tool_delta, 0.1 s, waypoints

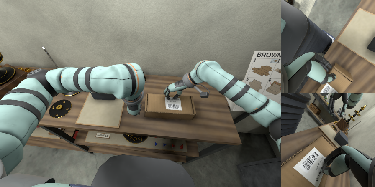R 149 495 336, 0 100 0, -99 0 11, 13, tips 12 26 104, 17 52 106, 4 52 105. L -13 400 253, 24 67 71, 7 -74 67, 17, tips 13 -25 104, 18 -54 105, 4 -54 106. Base. Head 6 50. Camera 575, -1 81 59, 100 1 0

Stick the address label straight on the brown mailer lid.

R511499506501500501501t500500500i500500500m500500500 L500500500499501499501t500500500i500499499m500500500 B501501500 E498500
